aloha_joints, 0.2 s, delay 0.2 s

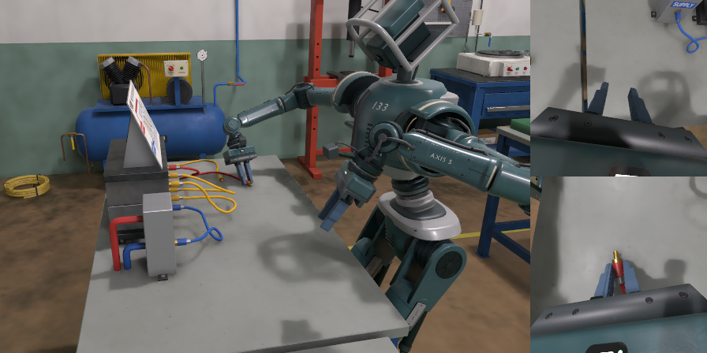R joints 56 77 -74 84 114 -81 -111, 375 -413 866, -17 48 -86, 94 35 1, 17. L joints 108 99 -91 138 87 -75 27, 362 336 1070, 50 -13 -86, -24 -97 0, 36. Torso joints 411. Base. Camera 703 1190 1517, -22 -91 -36, -97 24 1
[1.877, 1.720, -1.586, 2.411, 1.519, -1.310, 0.472, 0.33, 0.979, 1.345, -1.299, 1.469, 1.996, -1.407, -1.931, 0.16, 0.411, 0.000, 0.000, 0.000]

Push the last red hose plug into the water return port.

[1.877, 1.722, -1.586, 2.411, 1.519, -1.309, 0.471, 0.33, 0.992, 1.358, -1.287, 1.487, 1.997, -1.428, -1.915, 0.07, 0.411, 0.000, 0.000, 0.000]
